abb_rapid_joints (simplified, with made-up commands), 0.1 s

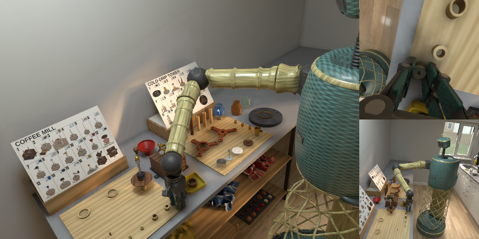R joints 88 27 70 102 -97 -71 34, 695 -6 33, 1 -1 -100, 67 -74 1, 23. Torso joints 713. Base. Camera 585 813 968, 6 -85 -52, -99 0 -11
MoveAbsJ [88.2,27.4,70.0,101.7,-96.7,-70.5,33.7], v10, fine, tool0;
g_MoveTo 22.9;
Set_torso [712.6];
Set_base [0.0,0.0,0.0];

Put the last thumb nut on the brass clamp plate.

MoveAbsJ [89.0,27.5,70.1,102.1,-96.1,-70.8,32.7], v40, fine, tool0;
g_MoveTo 19.0;
Set_base [0.1,0.0,0.0];
